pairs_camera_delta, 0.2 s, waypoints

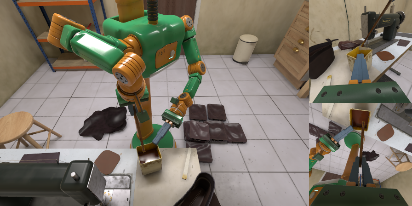R -67 29 533, -6 43 90, -95 24 -18, 8. L 6 148 608, -58 70 -41, -80 -41 43, 0. Camera 647, -3 -71 -71

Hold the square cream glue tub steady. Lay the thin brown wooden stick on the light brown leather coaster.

R: position x=-1 y=+1 z=+0 rotation rx=+0.2 ry=+0.2 rz=+0.5 grip=-3 | L: position x=+0 y=+1 z=+0 rotation rx=+0.1 ry=+0.1 rz=-0.1 grip=+1
